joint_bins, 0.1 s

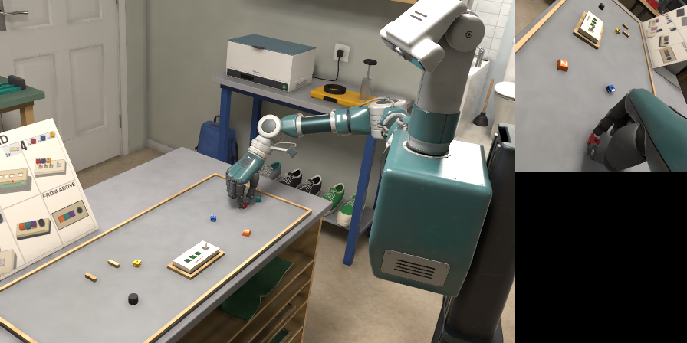R joints 53 77 -69 85 120 -57 -71, 485 -377 26, 0 1 -100, 46 89 1, 5, tips 15 30 125, 16 56 127, 6 44 74, -10 40 66, -22 40 59. Torso joints 660. Base. Camera 90 878 762, 25 -87 -43, -95 -31 8

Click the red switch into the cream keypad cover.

128 128 128 128 128 128 128 0 129 129 127 128 127 127 128 128 127 128 128 127 128 128 127 128 128 128 128
